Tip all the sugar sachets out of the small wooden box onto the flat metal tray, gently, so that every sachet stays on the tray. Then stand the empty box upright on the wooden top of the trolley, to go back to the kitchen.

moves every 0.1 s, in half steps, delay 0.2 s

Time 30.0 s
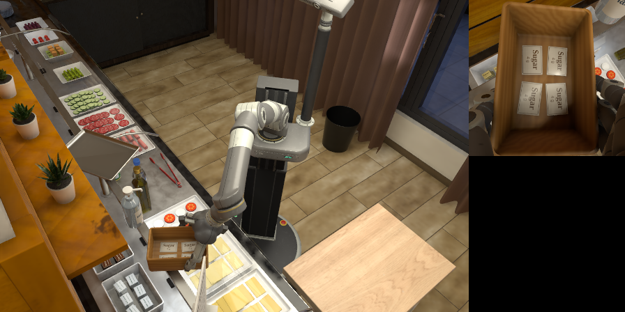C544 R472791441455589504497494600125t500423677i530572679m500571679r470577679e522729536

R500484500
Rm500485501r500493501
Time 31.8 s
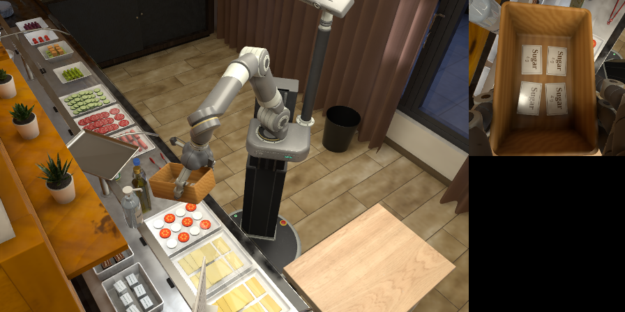C544 R466764493485599499554509584125t500423677i530571678m500571678r470574679e524697580

R414478557484522491500e473502531
R410482552484522491500
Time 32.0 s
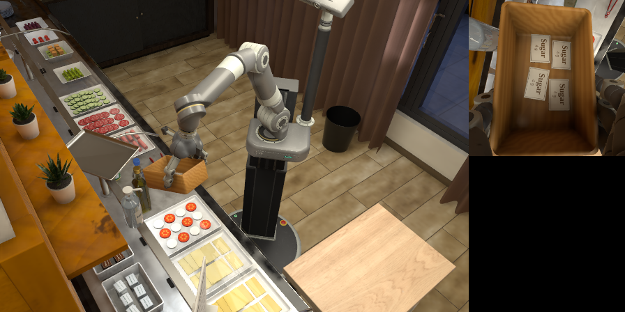C544 R458761500489599494562511578125t500423677i530571678m500571678r470574679e522696585

R409484549484522491500r500495502
R406486546482520491500
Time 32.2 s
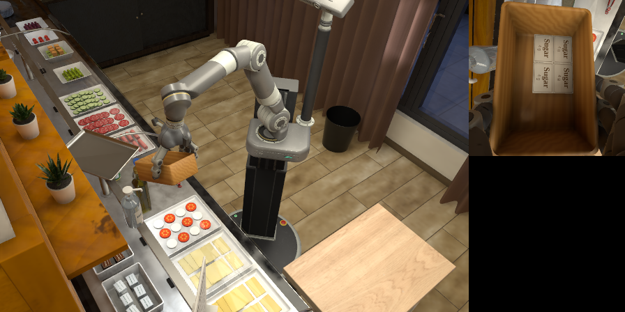C544 R448759506492599489569514571125t500423677i530571678m500571678r470574679e519697587

R404490542480520492500
R402494541480520492500
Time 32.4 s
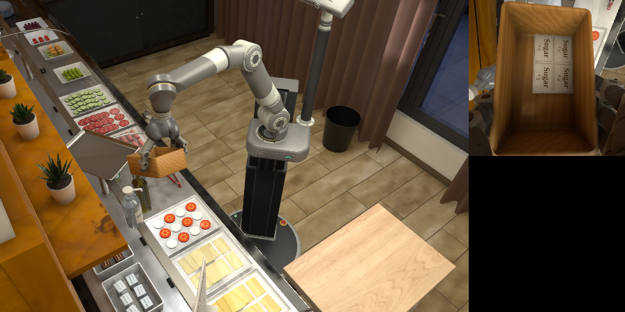C544 R438757511495598482575515565125t500423677i530571678m500571678r470575679e514699589

R402498536481518494500e440530517
R401500532479518495500
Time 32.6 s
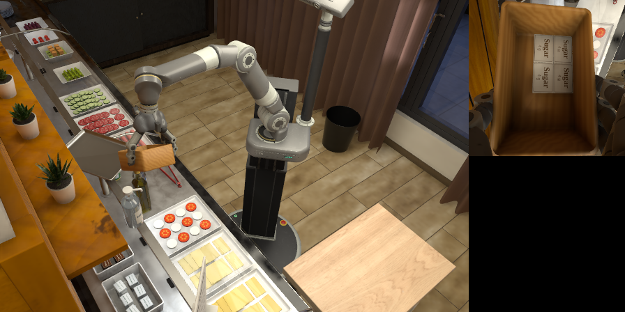C544 R427757515497597475580517557125t500423677i530571678m500571678r470575679e508701590

R400502530477518493500
R402506528477518493500
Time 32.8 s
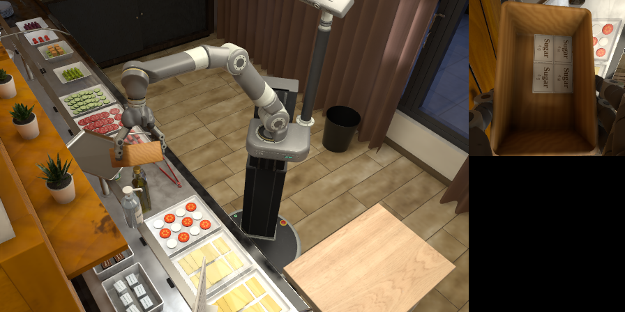C544 R416757518497595468584519550125t500423677i530571678m500571678r470575679e501706592

R402508528475518496500
R404510527473518497500
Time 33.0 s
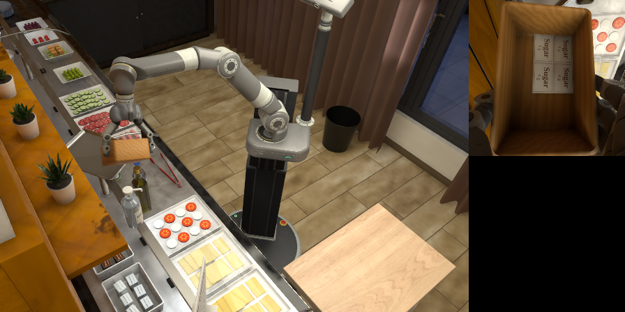C544 R405757521498592460588521542125t500423677i530571678m500571678r470575679e493711593

R408510528471518495500
R412510528470516493500
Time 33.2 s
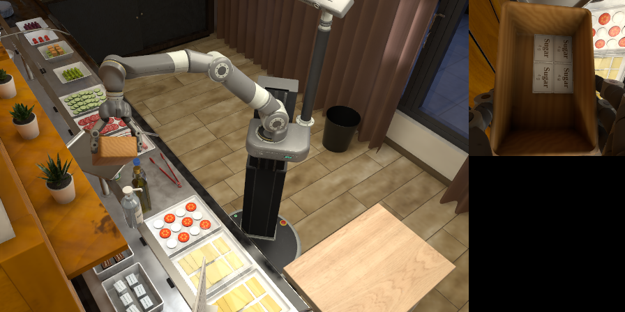C544 R394759524497587452591523534125t500423677i530571678m500571678r470575679e486717594

R421508530469514496500
R430508529465514497500
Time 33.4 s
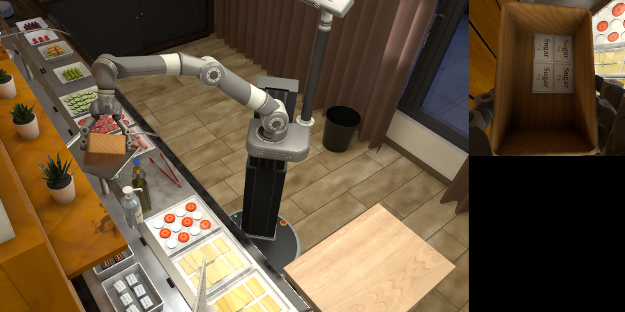C544 R384760527496582442594523526125t500423677i530571678m500571678r470575679e479725596

R442504533465512497500e467540552
R452502534466508499500e474534553
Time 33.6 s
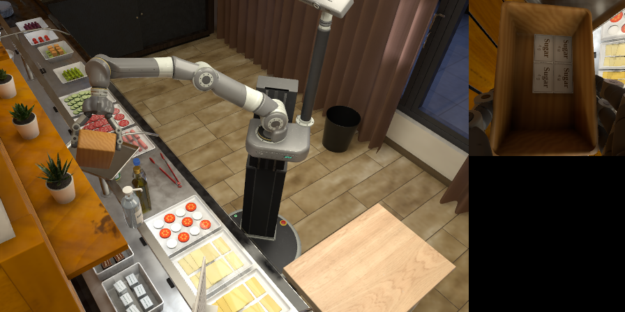C544 R376761530494574433595524518125t500423677i530571678m500571678r470575679e474731600

R461502533466506499500
R471504533467504497500
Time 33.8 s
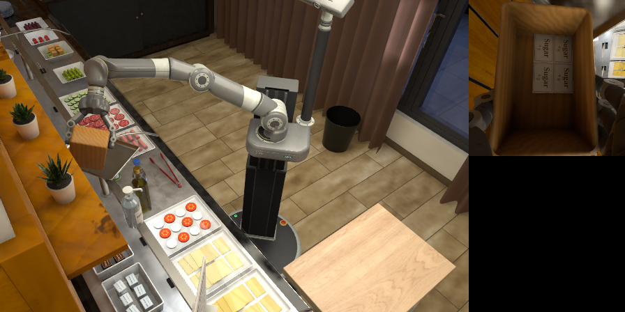C544 R370761534492565424596525512125t500423677i530571678m500571678r470575679e470736606

R480504534468502494500
R485504535468502494500
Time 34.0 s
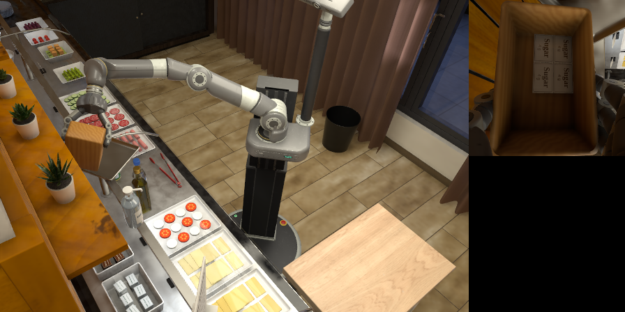C544 R366762538492555417597525507125t500423677i530571678m500571678r470575679e469739611

R489506536469500496500
R494508536471498495500
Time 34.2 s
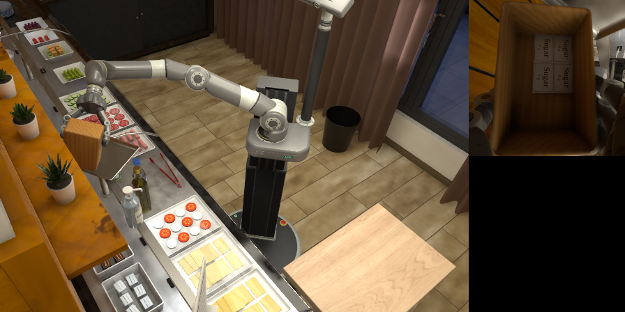C544 R365762541492545411597523503125t500423677i530571678m500571678r470575679e467742616

R497506535471498495500
R499506534471496495500
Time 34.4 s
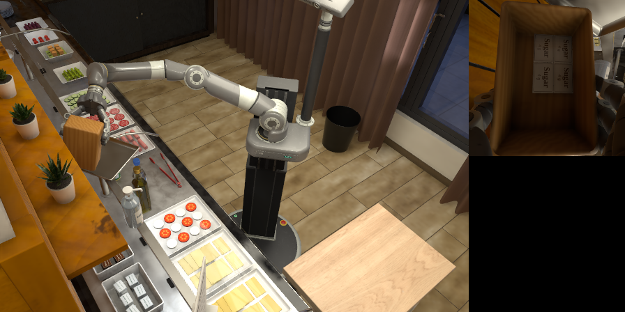C544 R364763545494535406598522502125t500423677i530571678m500571678r470575679e466745620

R500508536471496497500
R500510536472496499500
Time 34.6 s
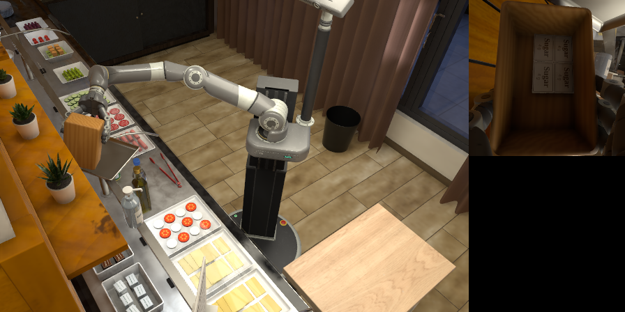C544 R364763549496524403598520501125t500423677i530571678m500571678r470575679e465749624

R504506535470494500500
R506502534471494502500
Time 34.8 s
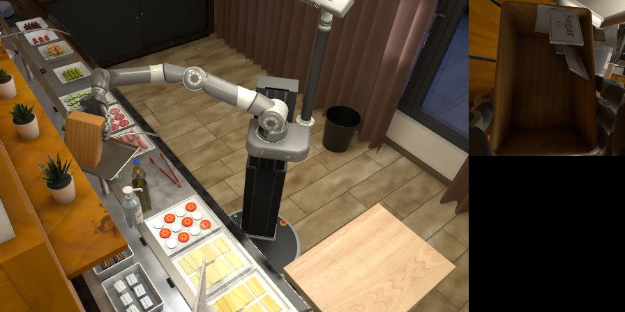C544 R363764553497514401598520500125t500423677i530571678m500571678r470575679e464753628

R507498533472494504500
R511492532472494505500
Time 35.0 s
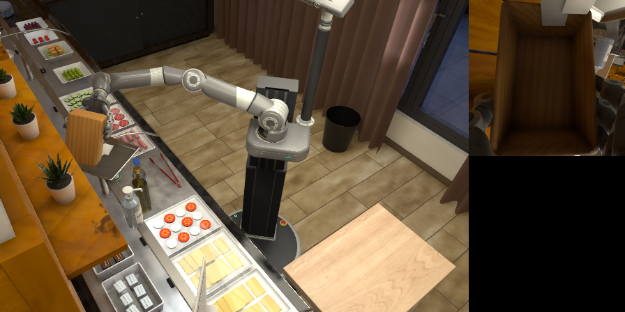C544 R364764557499503400598520500125t500423677i530571678m500571678r470575679e463758631

R516482528474494509500
R519474525477492512500
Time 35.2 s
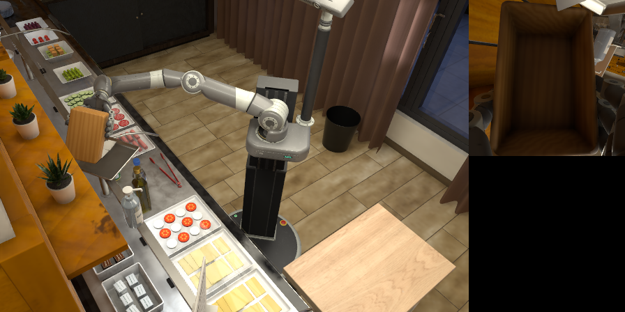C544 R365763561501492400598522500125t500423677i530571678m500571678r470575679e463762633

R524470519479490514500
R523472511481492513500
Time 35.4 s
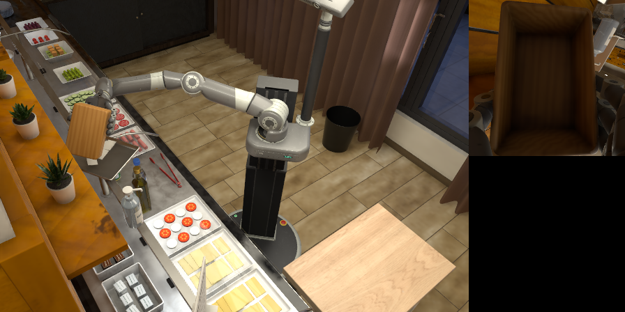C544 R367760564504484401596527500125t500423677i530571678m500571678r470575679e463765634

R515482505488496508500
hold
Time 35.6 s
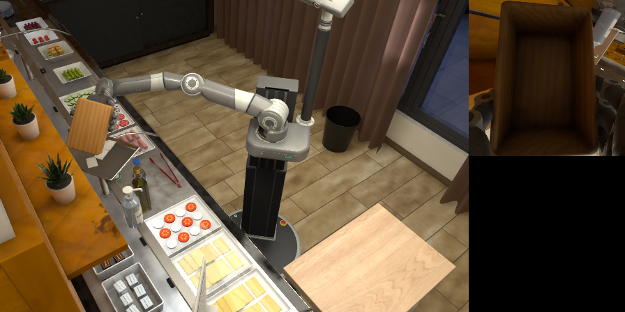C544 R370757565508477403595532501125t500423677i530571678m500571678r470575679e463766634

hold
hold
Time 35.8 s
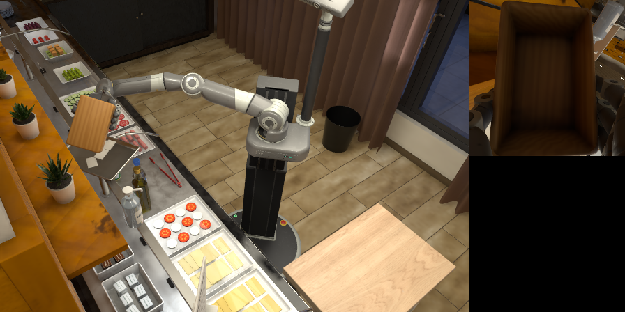C544 R370756566509476403594533501125t500423677i530571678m500571678r470575679e463766635

hold
R502498499
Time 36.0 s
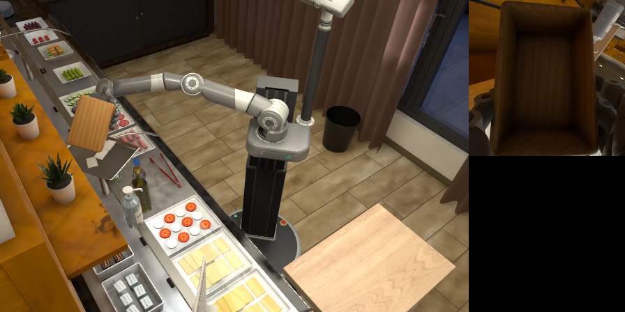C544 R370756565509476403594533501125t500423677i530571678m500571678r470575679e462766635

R511496494501496504500i500484502m500484502r500494501
R527494486508494510500
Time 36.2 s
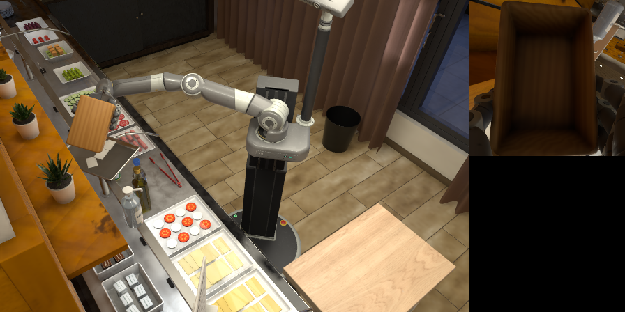C544 R370756565509476403594533501125t500423677i530571678m500571678r470575679e462766635

R543494477514492516500
R556494472520490521500e517450517
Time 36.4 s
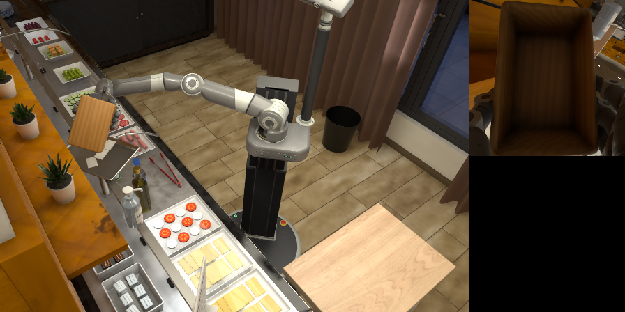C544 R373756564512479403593536504125t500423677i530571678m500571678r470575679e463764635

R561494468523488524500
R563494468524486526500
